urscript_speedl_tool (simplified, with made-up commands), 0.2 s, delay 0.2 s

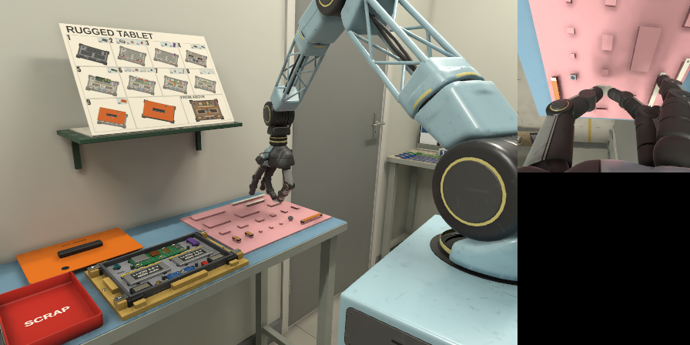R 64 381 1150, 0 100 1, -69 -1 72, 7, tips 0 -13 176, 30 98 175, 0 17 178, -30 104 172. Base. Camera 461, 0 25 97, 100 0 0

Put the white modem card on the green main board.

speedl(in_tool([0.219, -0.012, -0.001, -0.02, -0.01, 0.00]), a=5)
rq_move(255)
set_thumb([0.000, 0.000, 0.000])
set_index([0.000, 0.000, 0.000])
set_middle([0.000, 0.000, 0.000])
set_ring([0.000, -0.013, 0.008])
set_base([0.000, 0.000, 0.00])
